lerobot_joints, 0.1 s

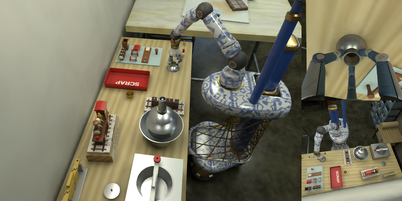R joints 35 46 -4 101 6 33 -35, 432 -295 47, 0 0 -100, 99 -14 0, 42, tips 0 -29 146, 25 15 147, -25 15 147. Torso joints 583. Base. Camera 400 1153 1212, 10 -66 -74, -99 -14 -1
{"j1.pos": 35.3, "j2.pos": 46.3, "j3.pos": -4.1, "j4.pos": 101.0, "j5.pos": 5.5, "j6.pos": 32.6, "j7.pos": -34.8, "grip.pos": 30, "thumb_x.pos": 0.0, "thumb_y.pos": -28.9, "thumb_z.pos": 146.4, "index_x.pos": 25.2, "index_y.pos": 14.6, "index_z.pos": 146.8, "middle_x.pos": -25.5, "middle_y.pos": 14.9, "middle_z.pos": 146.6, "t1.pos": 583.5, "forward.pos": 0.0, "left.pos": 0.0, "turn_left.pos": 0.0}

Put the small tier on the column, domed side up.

{"j1.pos": 35.3, "j2.pos": 46.3, "j3.pos": -4.1, "j4.pos": 101.0, "j5.pos": 5.6, "j6.pos": 32.6, "j7.pos": -34.8, "grip.pos": 17, "thumb_x.pos": 0.0, "thumb_y.pos": -2.0, "thumb_z.pos": 133.4, "index_x.pos": -8.2, "index_y.pos": -4.3, "index_z.pos": 125.2, "middle_x.pos": 7.2, "middle_y.pos": -4.6, "middle_z.pos": 125.5, "t1.pos": 583.5, "forward.pos": 0.0, "left.pos": -0.1, "turn_left.pos": 0.0}
